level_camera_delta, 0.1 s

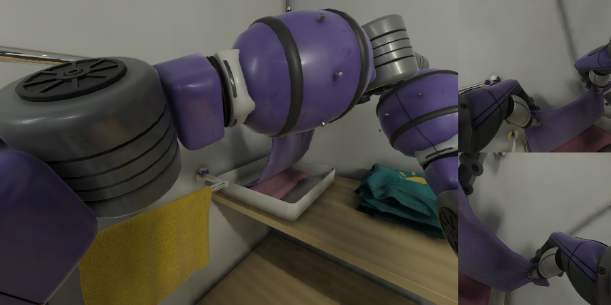R 241 56 578, -1 81 59, -56 -49 67, 0, tips 15 37 126, 24 49 125, 4 48 126, -10 43 56. L 122 56 446, -1 81 59, 56 49 -66, 0, tips 13 -37 126, 25 -48 125, 5 -50 126, -10 -43 56. Base. Head 0 15. Camera 1397, 0 26 97, 100 0 0

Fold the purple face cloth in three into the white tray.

R507509494495500495500t502526491i498493497m501491495r500500500 L507509494495500495500t504476492i496509496m500509495r500500500 B500500500 E500501
